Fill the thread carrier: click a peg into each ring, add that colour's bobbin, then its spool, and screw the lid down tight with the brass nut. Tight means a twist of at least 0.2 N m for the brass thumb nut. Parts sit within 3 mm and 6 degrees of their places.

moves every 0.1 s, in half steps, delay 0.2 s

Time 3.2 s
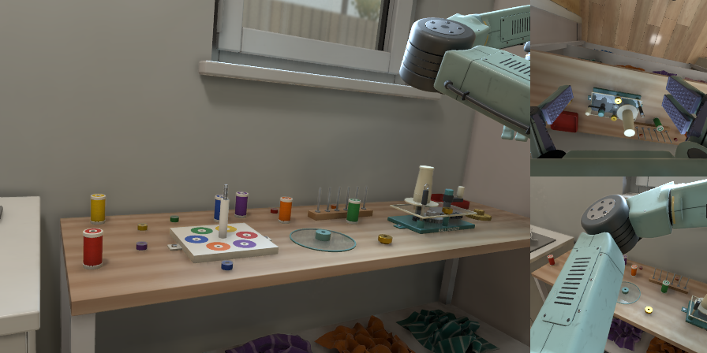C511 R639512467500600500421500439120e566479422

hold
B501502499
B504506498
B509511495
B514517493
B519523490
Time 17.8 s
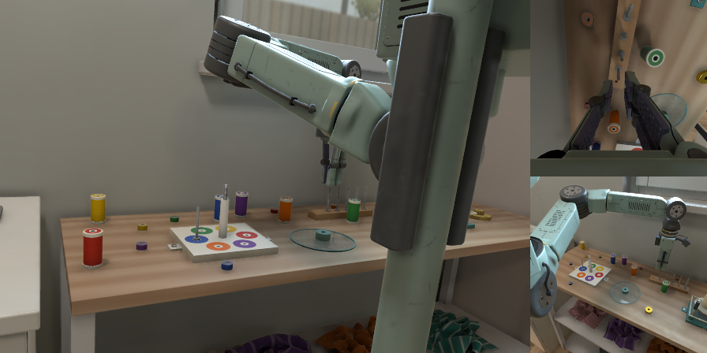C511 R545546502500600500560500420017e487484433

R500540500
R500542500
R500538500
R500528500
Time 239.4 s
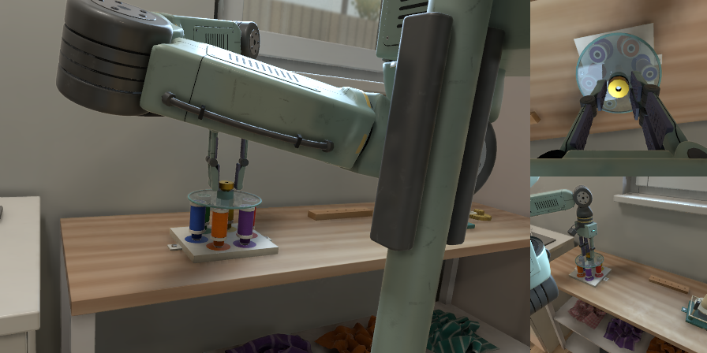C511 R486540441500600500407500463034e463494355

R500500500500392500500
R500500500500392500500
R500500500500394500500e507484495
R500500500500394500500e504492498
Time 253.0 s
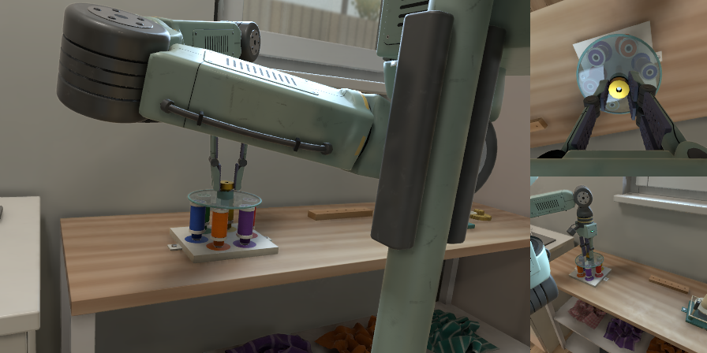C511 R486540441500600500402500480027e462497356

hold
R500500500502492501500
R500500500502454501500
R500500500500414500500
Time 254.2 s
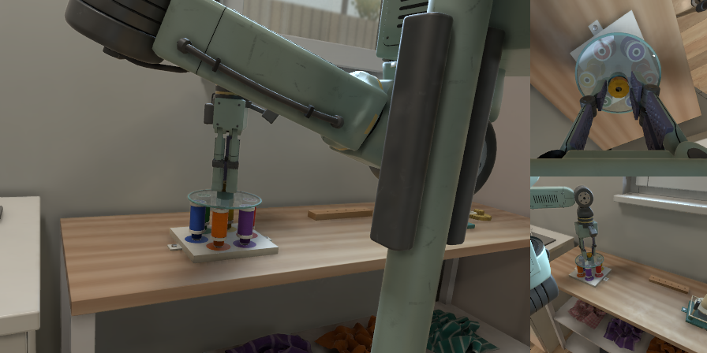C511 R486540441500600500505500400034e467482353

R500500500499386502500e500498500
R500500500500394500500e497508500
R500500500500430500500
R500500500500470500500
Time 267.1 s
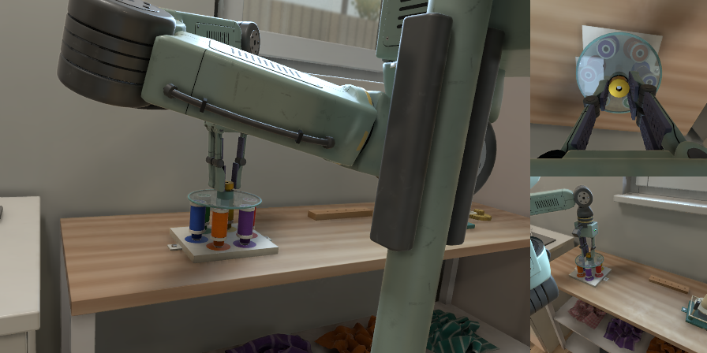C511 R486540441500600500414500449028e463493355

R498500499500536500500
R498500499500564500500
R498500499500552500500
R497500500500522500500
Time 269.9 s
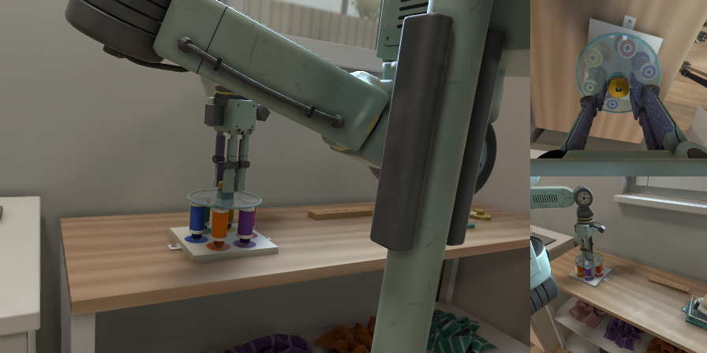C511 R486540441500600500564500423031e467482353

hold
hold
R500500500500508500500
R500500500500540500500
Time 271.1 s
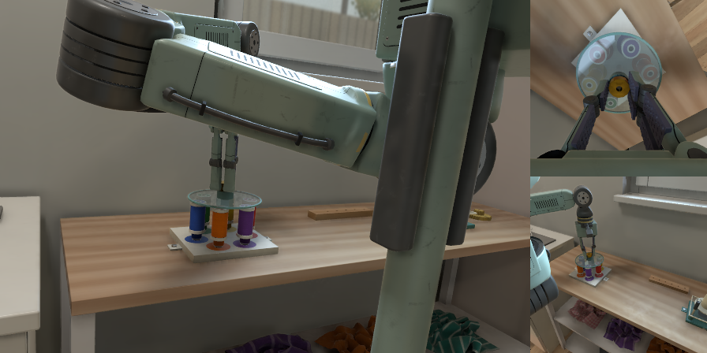C511 R486540441500600500466500406028e463494355

R497500500500594500500e501494498
R499500502500562500500
hold
hold
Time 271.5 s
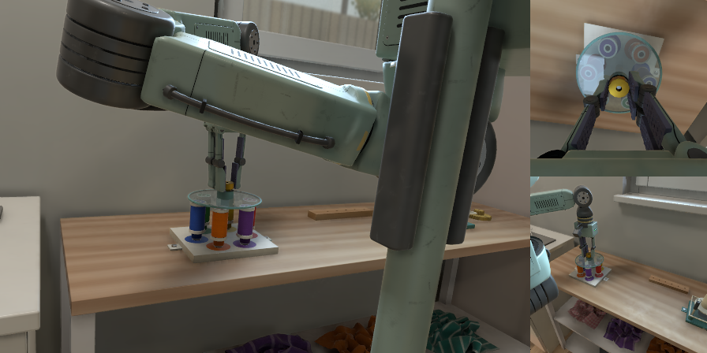C511 R486540441500600500416500446028e463493355

R498500499
R498500499500506500500
R498500499500536500500
R498500499500562500500e496516505
R498500499500550500500
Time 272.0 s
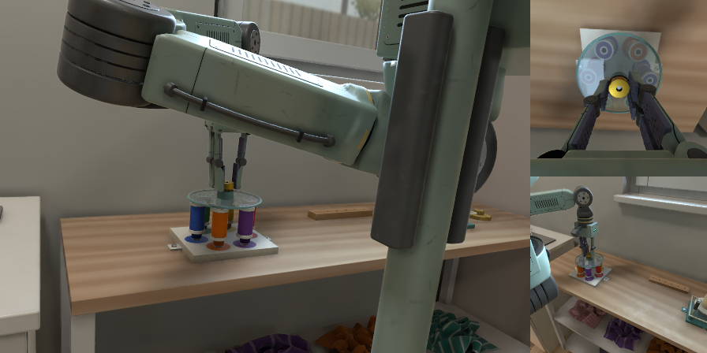C511 R486540441500600500412500452027e463493355

R497500500500522500500
hold
hold
R499500502502534501500
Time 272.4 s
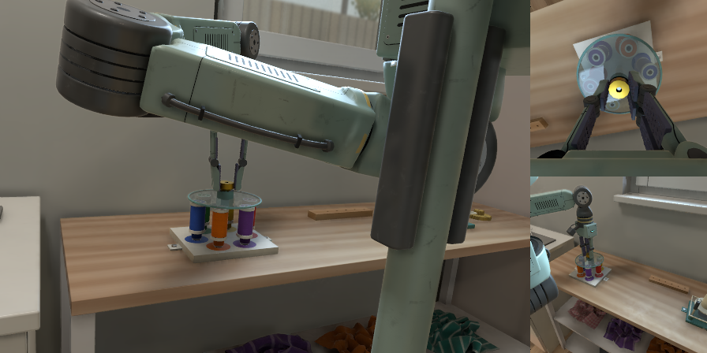C511 R486540441501600500402501481027e463496355

R499500502502564501500
R497500503502554501500
R500500503500524500500
hold
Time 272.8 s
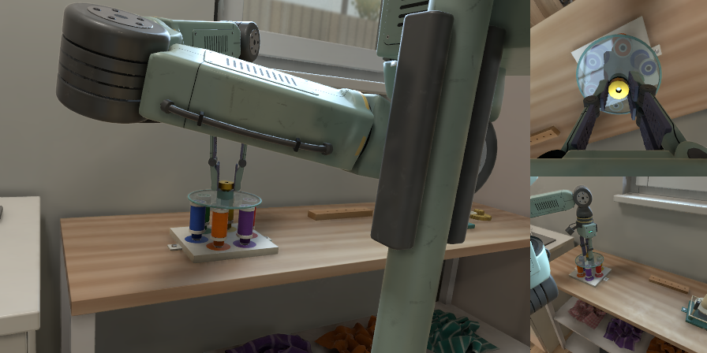C511 R486540441500600500400500501028e462498356

hold
R498500499500500500510
R498500499500500500507
hold
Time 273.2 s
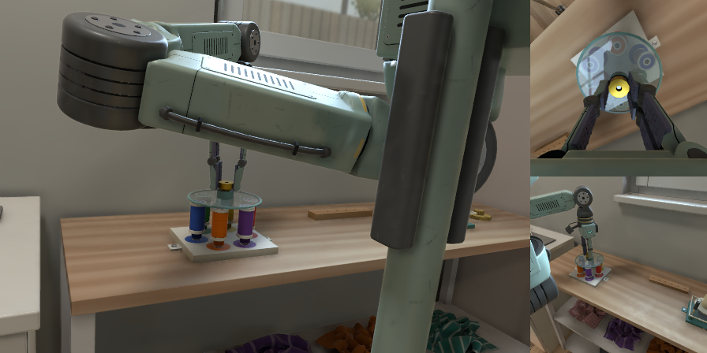C511 R486540441500600500401500512027e462499357

hold
R500500500500476500500
R500500500500434500500
R500500500500402500500
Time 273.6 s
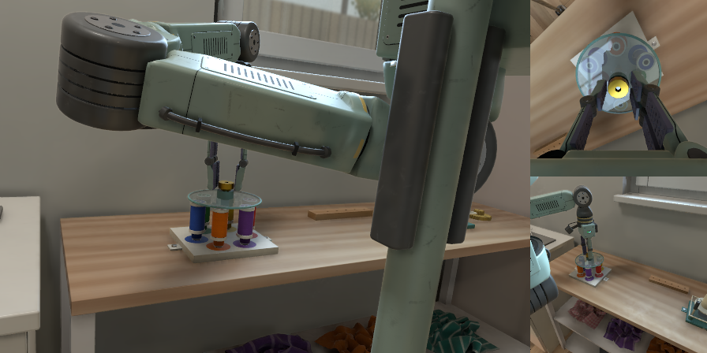C511 R486540441500600500401500512034e462499356

R500500500500392500500
R500500500500388500500e513454490
R500500500500388500500
R500498500500386500500
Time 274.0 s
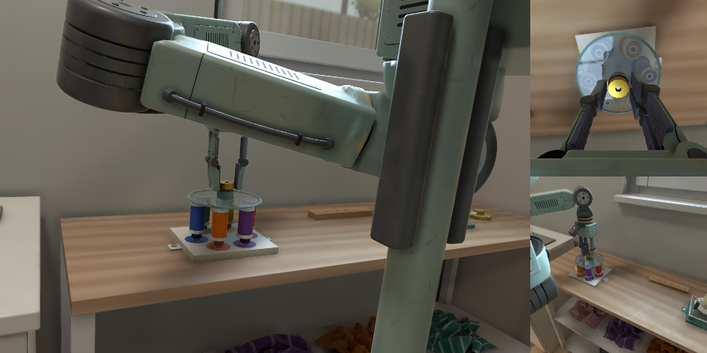C511 R486540441500600500410500455034e463493355

R500500500500386500500
R500500500500386500500e514466493
R500500500500388500500e507484498
R500500500500388500500e501498498
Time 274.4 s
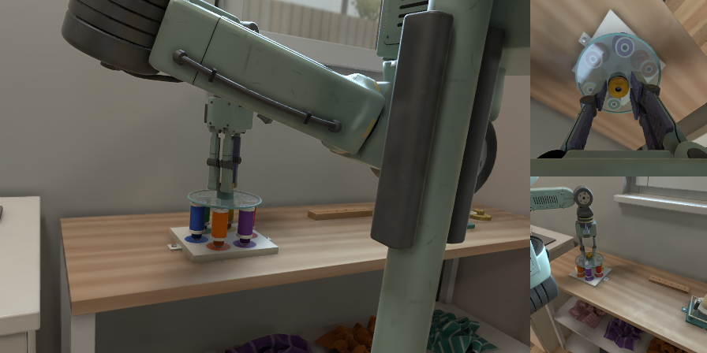C511 R486540441500600500469500405034e466484353

R500500500500388500500e498502499
R500500500500410500500
R500500500500452500500
hold
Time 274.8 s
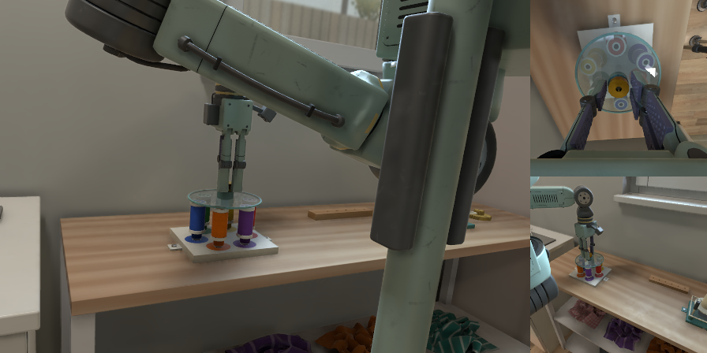C511 R486540441500600500545500411034e467482353

hold
R500500500500502500485
hold
hold
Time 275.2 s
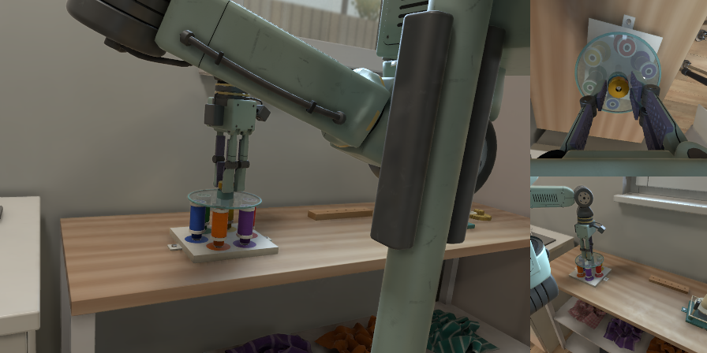C511 R486540441500600500563500423034e468481353

hold
hold
hold
R500500500500520500500
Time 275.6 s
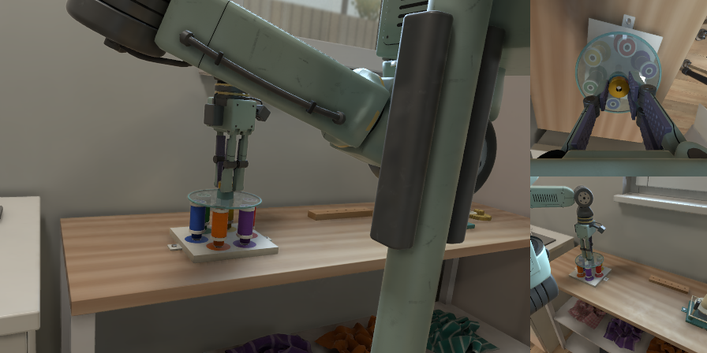C511 R486540441500600500563500422027e468481353

R500500500500558500500
R500500500500588500500
R501500498500600500500
R501500498500600500500
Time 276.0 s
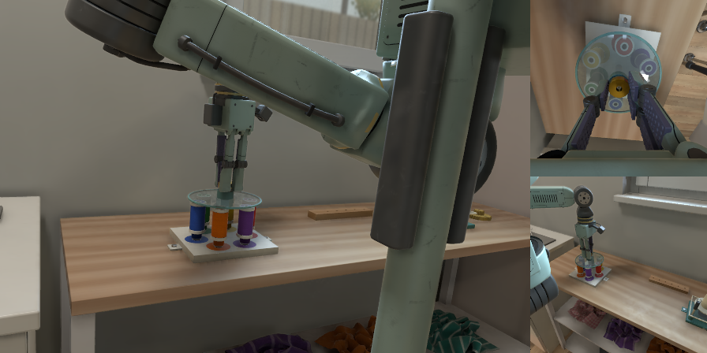C511 R486540441500600500549500413028e467483353

R498500499500600500500
R497500500500600500500
R500500500500602500500e497512503
R498500499500600500500e502498501
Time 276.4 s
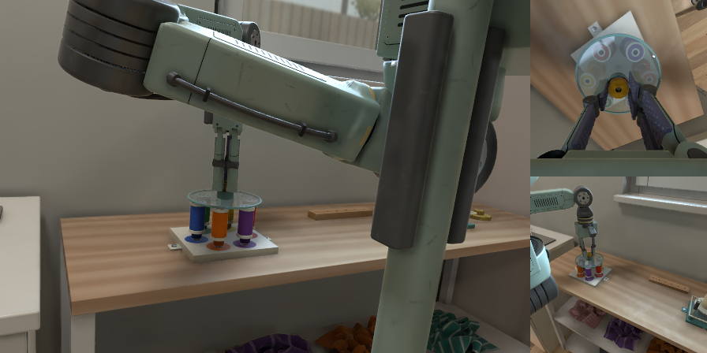C511 R486540441500600500482500402028e464491354

R497500500500602500500
R496500502500580500500e499502502
R500500500499542502500
hold
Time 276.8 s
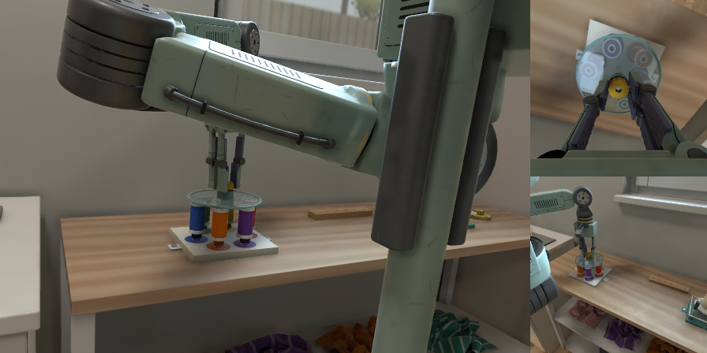C511 R486540441500600500422500437028e463495355

hold
R498500499500536500500
R498500499500564500500
R498500499500554500500
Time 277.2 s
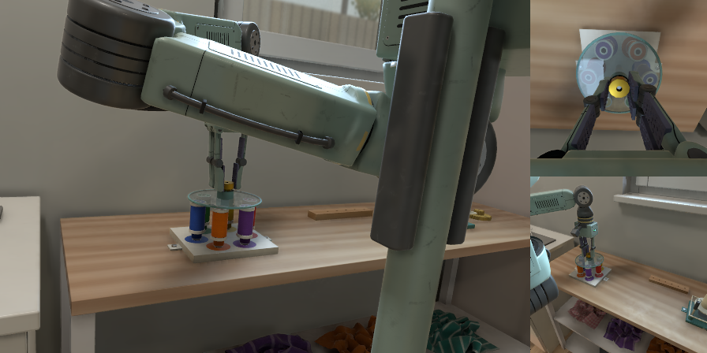C511 R486540441500600500412500452027e463494355

hold
hold
hold
R499500502502500501510
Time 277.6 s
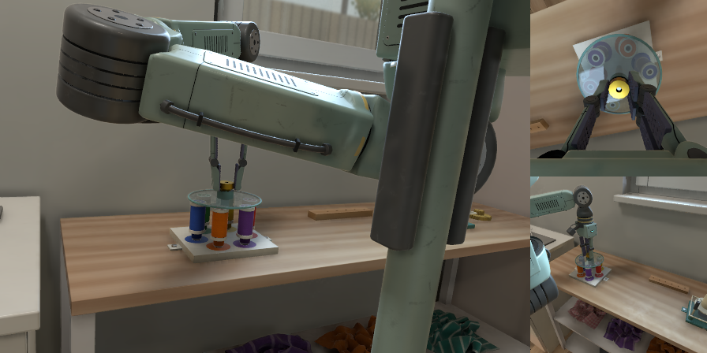C511 R486540441500600500402500482027e462497356

R499500502502500501507
hold
R500500500500500500500
R500500500500476500500
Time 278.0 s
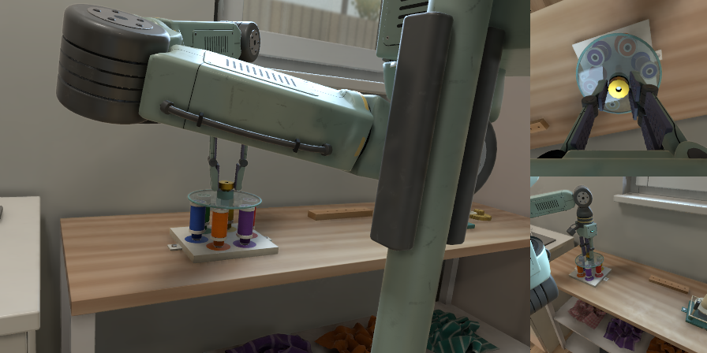C511 R486540441500600500402500482034e462497356

R500500500500432500500
R500500500500398500500
R500500500500384500500e515450489
R500500500500382500500
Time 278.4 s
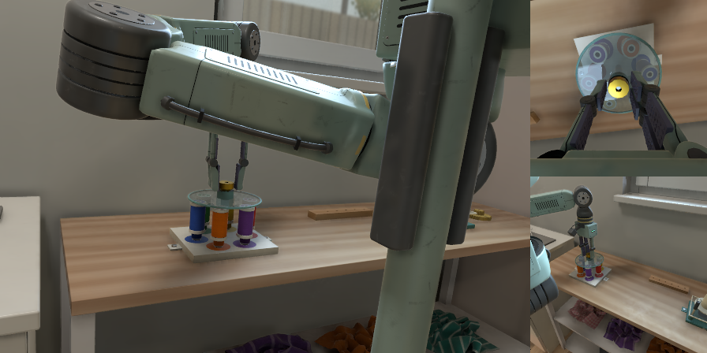C511 R486540441500600500407500462034e463495355

R500498500500380500500
R500500500501380498500
R500500500500380500500e510476495
R500500500500380500500e505486497
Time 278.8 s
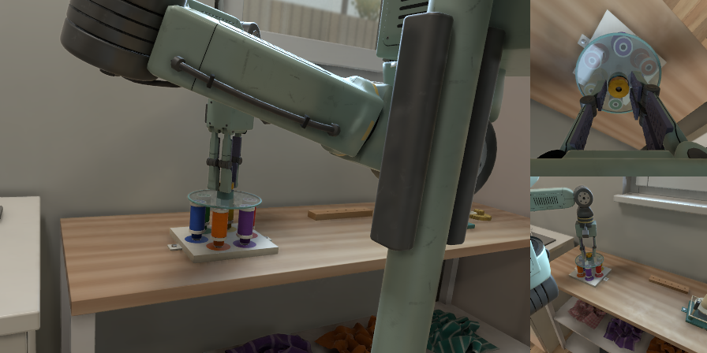C511 R486540441500600500464500407034e466485354

R500500500500384500500e500500500
R500500500500408500500e497506500
R500500500500452500500
hold
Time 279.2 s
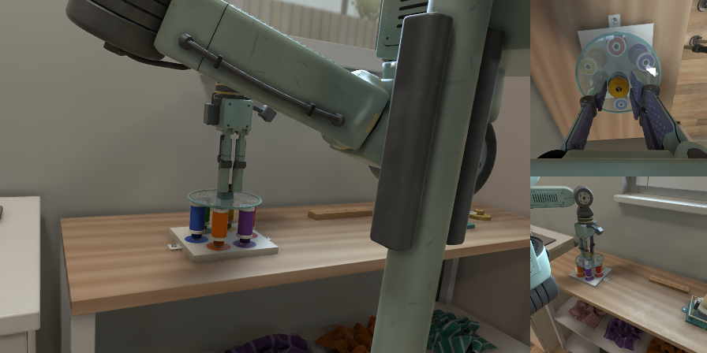C511 R486540441500600500546500411034e467482353

hold
R500500500500502500485
hold
hold
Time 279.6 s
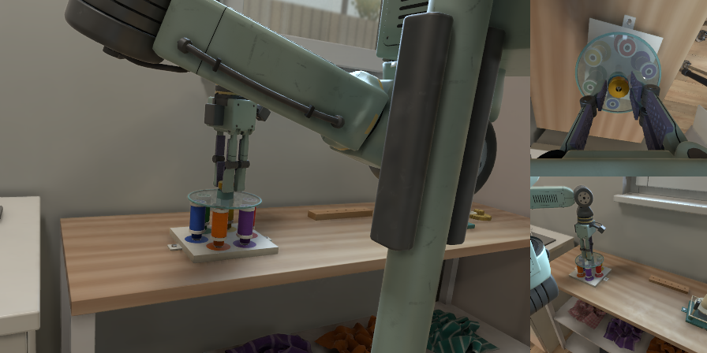C511 R486540441500600500564500423034e467482353

hold
hold
hold
R500500500500520500500
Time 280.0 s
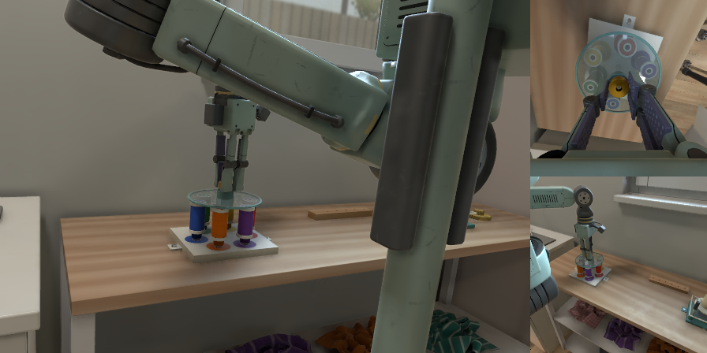C511 R486540441500600500563500423027e467482353

R500500500500558500500
R502500501500588500500
R501500498500600500500
R501500498500600500500
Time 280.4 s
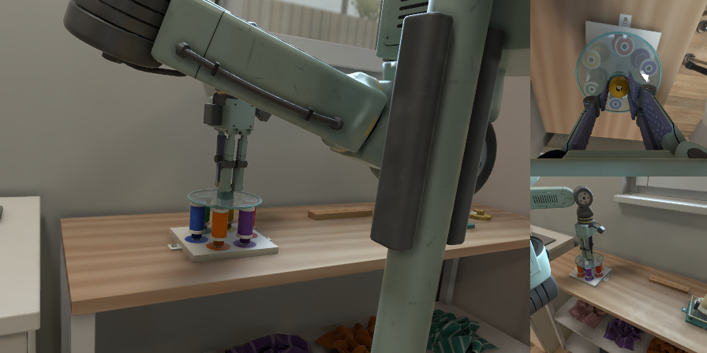C511 R486540441499600500550500413028e466484353

R498500499500600500500
R497500500500600500500e493522505
R500500500498602499500e499500502
R498500499500602500500
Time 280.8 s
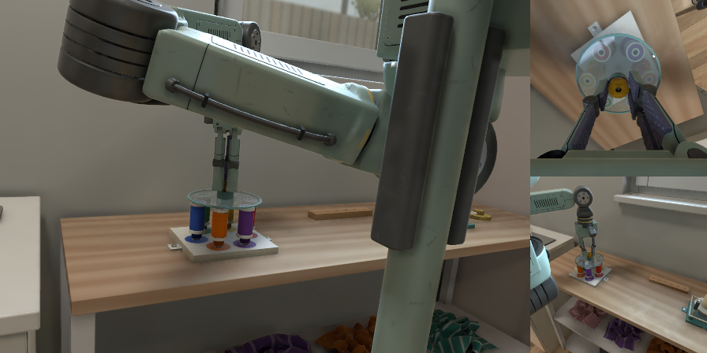C511 R486540441500600500483500401028e463493355

R497500500500600500500e501496498
R497500503502580501500e504486498
R500500500499546502500
hold
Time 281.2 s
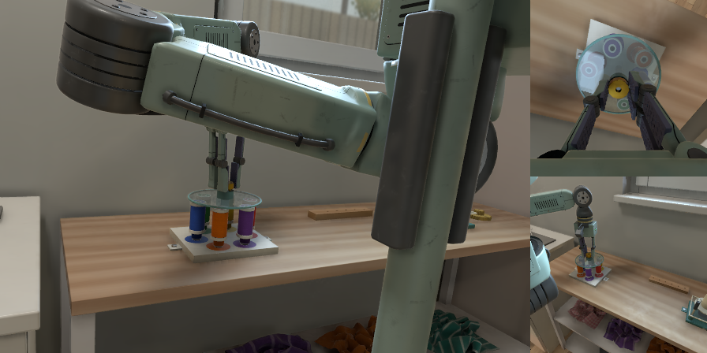C511 R486540441501600500424501436028e463494355

R498500499500502500500
hold
R498500499500518500500
R498500499500552500500
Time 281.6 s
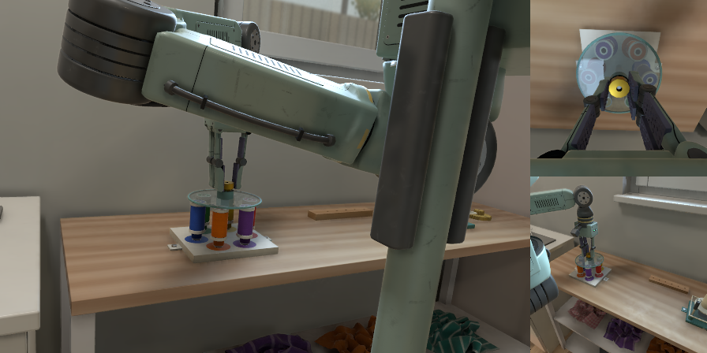C511 R486540441500600500412500452027e463492355

R498500499500560500500
R497500500500536500500
hold
hold
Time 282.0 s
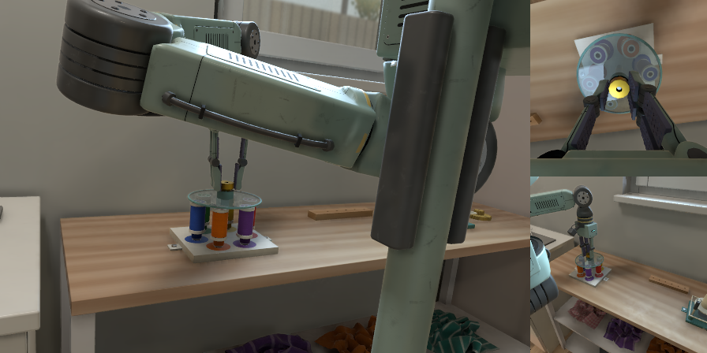C511 R486540441500600500403500477028e463496355

R499500502502500501510
R499500502502500501507
hold
hold
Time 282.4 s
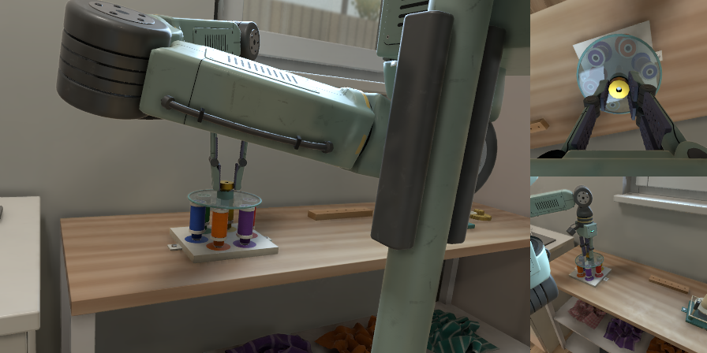C511 R486540441500600500402500481028e462496356

R500500500500494500500
R500500500500458500500
R500500500500420500500e511464493
R500500500500396500500
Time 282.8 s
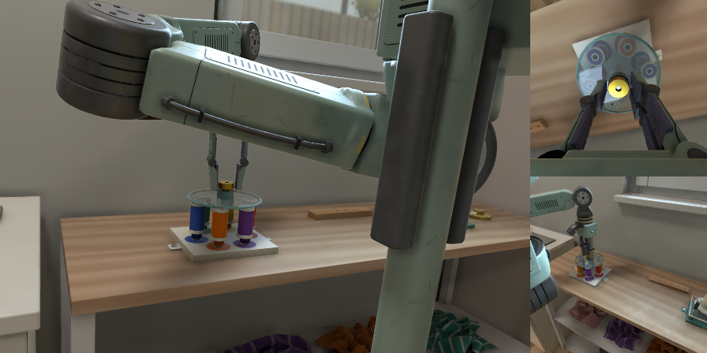C511 R486540441500600500402500480034e463496355

R500500500500392500500
R500500500500392500500
R500500500500394500500
R500500500500392500500
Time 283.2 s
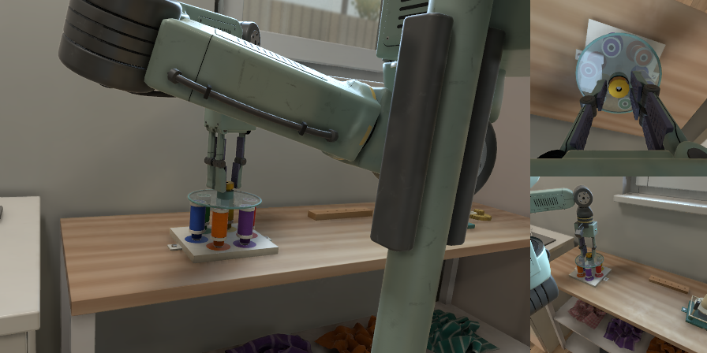C511 R486540441500600500434500425034e465488354

R500500500500394500500e504488495
R500500500500394500500e500500500
R500500500500394500500e496510499
R500500500500394500500
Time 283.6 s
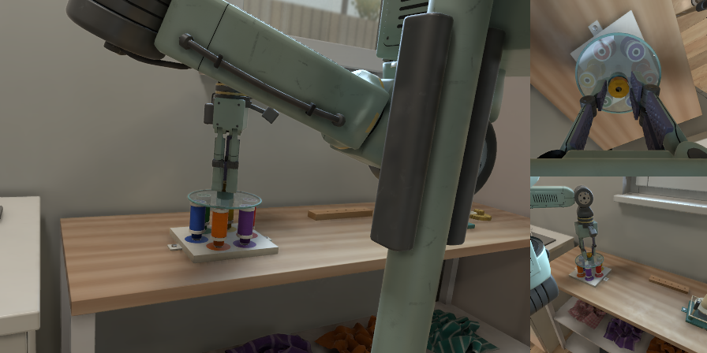C511 R486540441500600500503500400034e467482353

R500500500500402500500e497506497
R500500500500432500500e494514500
hold
R500500500
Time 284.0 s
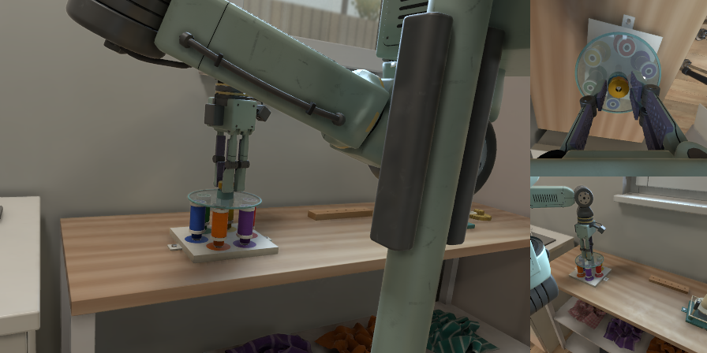C511 R486540441500600500569500428034e467482353

R500500500500500500485
hold
hold
hold
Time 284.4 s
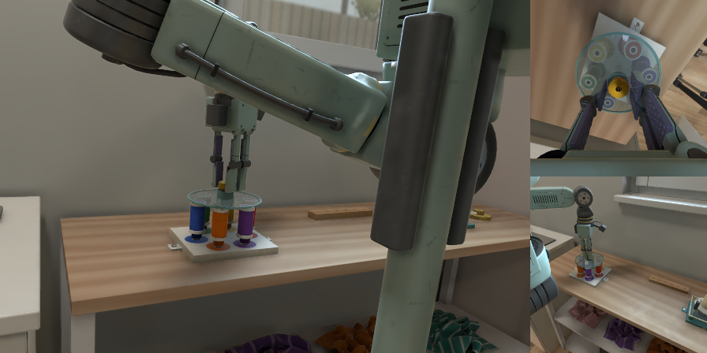C511 R486540441500600500577500436034e467484353

hold
hold
R500500500500508500500
R500500500500544500500
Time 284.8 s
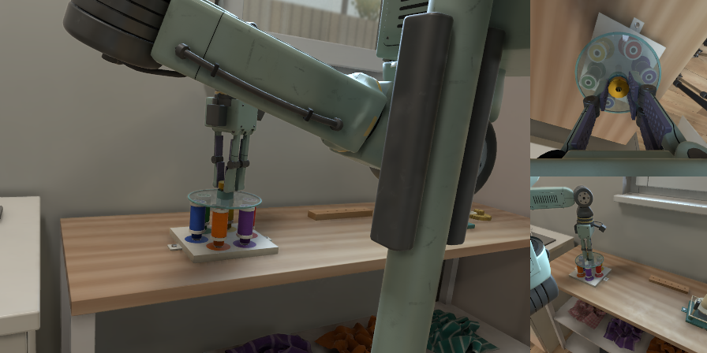C511 R486540441500600500577500436028e467484353

R500500500500582500500
R500500500500606500500
R502500501500612500500
R501500498500614500500
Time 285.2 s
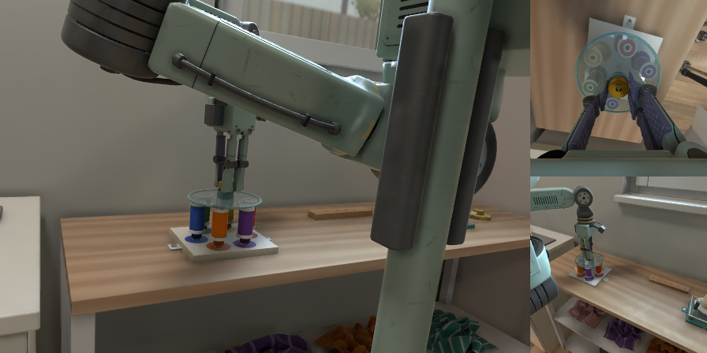C511 R486540441500600500557500418028e465487354

R498500499500612500500e497510500
R497500500500612500500e500500500
R500500500500612500500e501494498
R498500499500612500500e501496498
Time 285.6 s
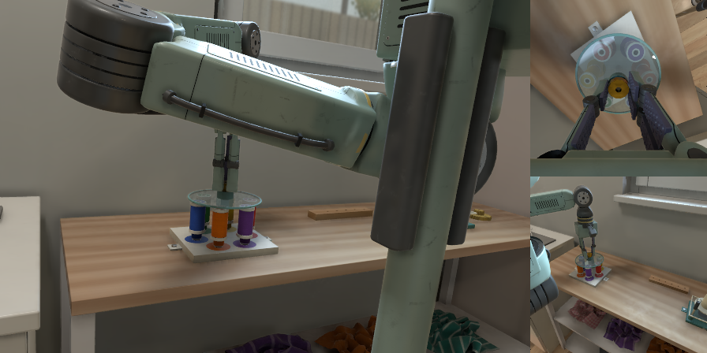C511 R486540441500600500483500401028e463494355

R497500500500606500500
R497500503500570500500
R500500500500530500500
hold
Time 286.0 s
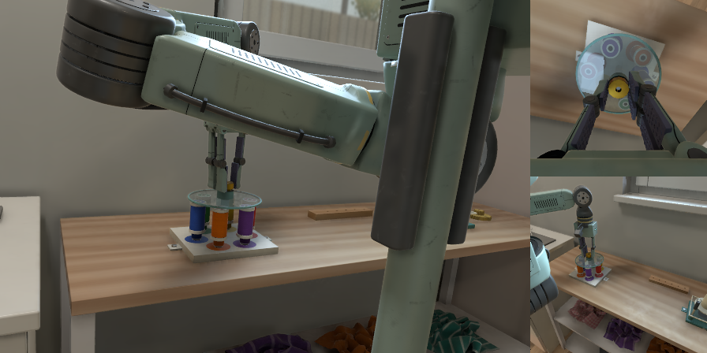C511 R486540441500600500420500440028e463494355

R498500499
R498500499499506502500
R498500499500536500500
R498500499500562500500
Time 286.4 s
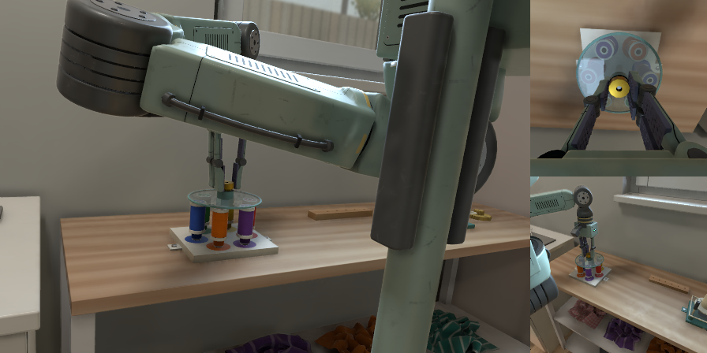C511 R486540441500600500413500451027e463495355

R498500499500552500500
hold
hold
hold
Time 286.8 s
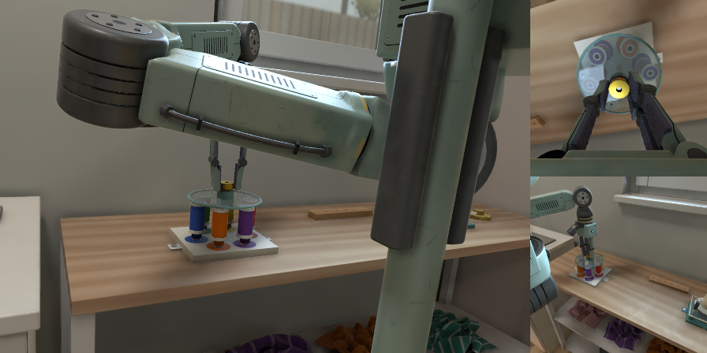C511 R486540441501600500402501479027e462499356

R499500502502500501510
R499500502502500501507
hold
hold
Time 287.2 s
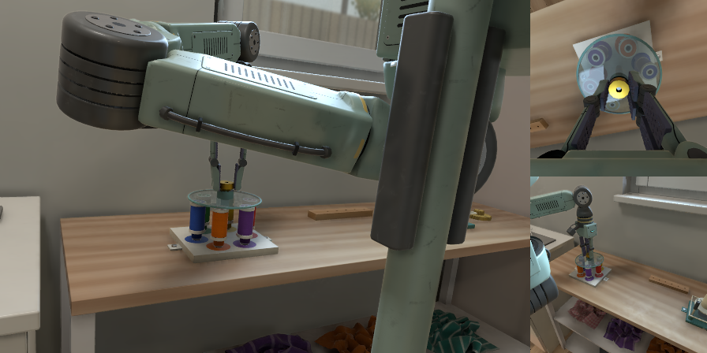C511 R486540441500600500402500481029e462499356

R500500500498476499500e507472495
R500500500498432499500e517434486
R500500500500396500500
R500498500500386500500e513456490
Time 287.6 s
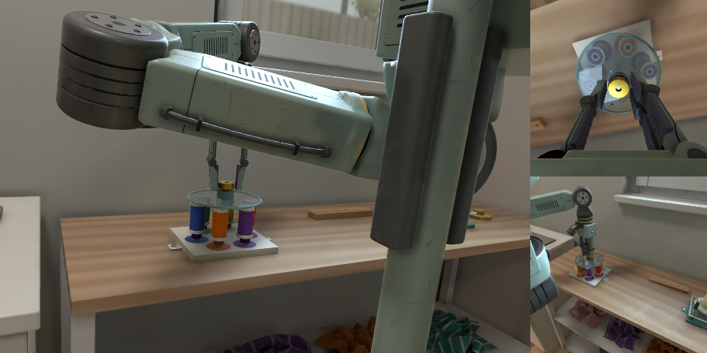C511 R486540441500600500403500476034e462497356

R500500500500384500500
R500500500500384500500
R500500500500384500500e512470495
R500500500500380500500e505488497
